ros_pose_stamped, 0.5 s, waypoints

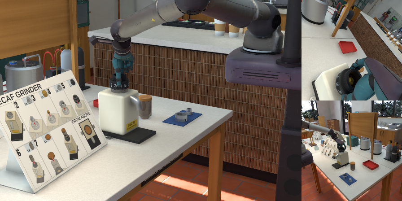R 569 74 212, -1 0 -100, 43 -91 0, 67, tips 15 5 124, 23 87 126, 6 87 125, -10 43 55, -22 42 50. Base. Camera -216 1616 675, 37 -88 -30, -92 -39 1
pose: {position: {x: 0.5690, y: 0.0737, z: 0.2116}, orientation: {x: -0.976, y: -0.218, z: 0.004, w: 0.001}}
gripper: {position: 0.0672}
thumb: {thumb_x: 0.0148, thumb_y: 0.0051, thumb_z: 0.1245}
index: {index_x: 0.0234, index_y: 0.0875, index_z: 0.1257}
middle: {middle_x: 0.0062, middle_y: 0.0871, middle_z: 0.1251}
ring: {ring_x: -0.0102, ring_y: 0.0430, ring_z: 0.0554}
little: {little_x: -0.0222, little_y: 0.0417, little_z: 0.0505}
base: {forward: 0.0000, left: 0.0000, turn_left: 0.000}

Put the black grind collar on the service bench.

pose: {position: {x: 0.5687, y: 0.0739, z: 0.2167}, orientation: {x: -0.938, y: -0.347, z: -0.001, w: -0.003}}
gripper: {position: 0.0525}
thumb: {thumb_x: 0.0162, thumb_y: 0.0272, thumb_z: 0.1234}
index: {index_x: 0.0225, index_y: 0.0783, index_z: 0.1257}
middle: {middle_x: 0.0056, middle_y: 0.0750, middle_z: 0.1240}
ring: {ring_x: -0.0104, ring_y: 0.0433, ring_z: 0.0552}
little: {little_x: -0.0216, little_y: 0.0416, little_z: 0.0509}
base: {forward: -0.0001, left: 0.0000, turn_left: 0.000}
